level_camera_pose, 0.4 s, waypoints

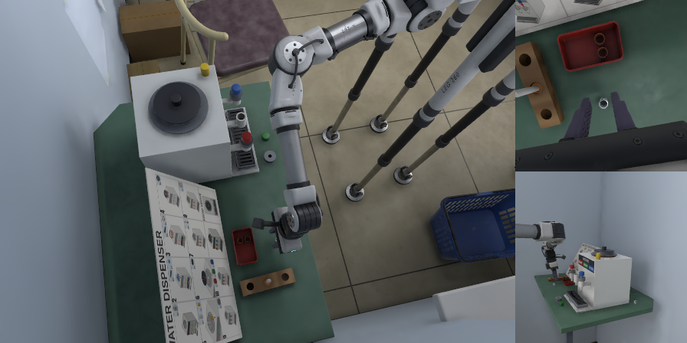R 101 1069 203, -20 98 -4, -20 -1 98, 31. Base. Camera 1121, 5 94 35, 100 -5 0
R525767301480598496480499598031 B500500500

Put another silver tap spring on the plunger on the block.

R529767301480598497480499598031
